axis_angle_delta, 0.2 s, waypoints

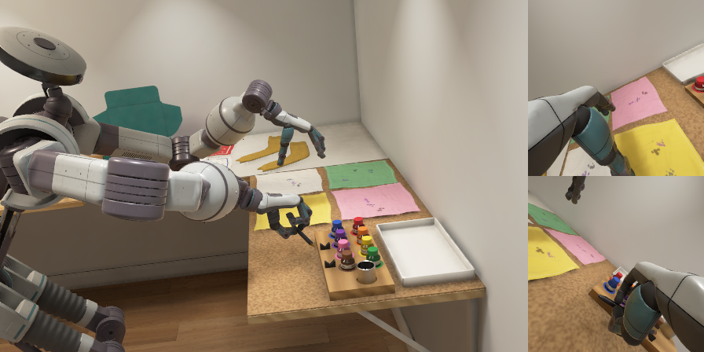R 746 -253 68, 33 -7 -94, 94 3 33, 0, tips 24 44 132, 28 70 135, 9 56 79. L 854 47 188, 0 0 -100, -100 0 0, 119, tips 22 14 152, 30 -130 154, 6 -130 154. Base. Camera 414 -1594 759, 17 92 -34, 97 -23 -13

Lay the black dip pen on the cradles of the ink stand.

right position: 0.7 -3.1 0.0; rotation: -0.06 -0.31 -0.95 8.4; gripper: 0.0; thumb: 0.1 0.4 -0.2; index: 0.0 -0.4 -0.2; middle: 0.0 0.0 0.0
left position: 0.0 0.0 0.0
